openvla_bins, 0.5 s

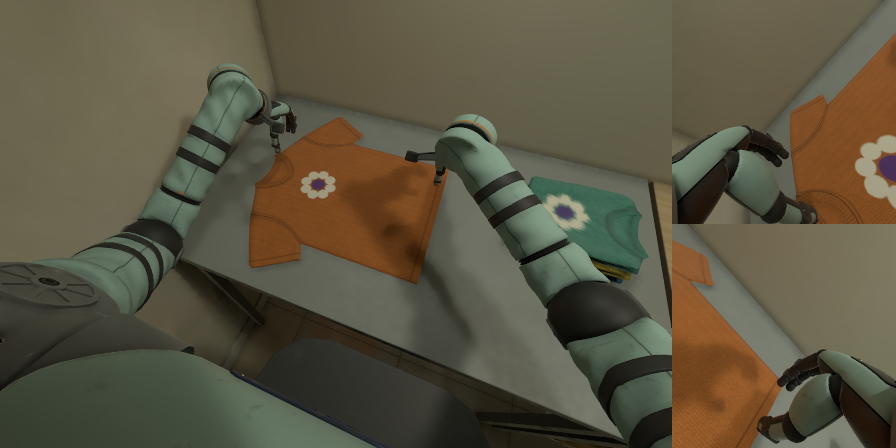R 233 -114 673, 3 53 85, 36 -80 48, 41, tips 14 15 105, 18 67 105, 4 72 105. L -120 -201 698, 3 53 85, -38 79 -48, 57, tips 13 -3 105, 18 -73 105, 4 -73 105. Base. Head 22 53. Camera 588, -3 -53 -85

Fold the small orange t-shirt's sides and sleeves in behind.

131 134 146 129 130 130 144 128 130 128 128 127 128 128 125 128 136 117 182 128 128 128 148 128 124 128 128 130 128 128 130 128 128 128 128 128 128
